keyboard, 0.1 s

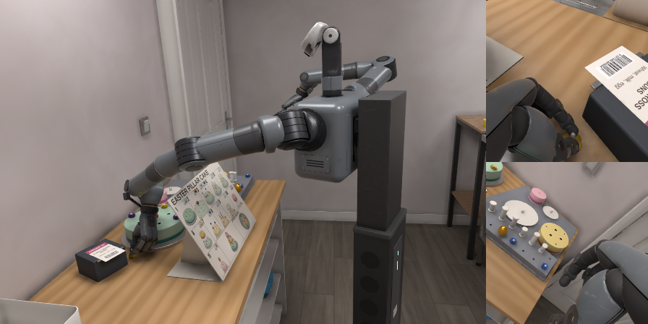R 209 350 1801, 1 100 0, -98 1 18, 22, tips 17 20 124, 26 73 125, 6 43 75, -13 40 67. L -435 642 1158, -59 80 -7, -54 -34 77, 0, tips 16 -38 123, 24 -55 124, 6 -44 70, -13 -40 62. Base. Camera 671, -2 29 96, 100 8 0

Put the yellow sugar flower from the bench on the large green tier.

-
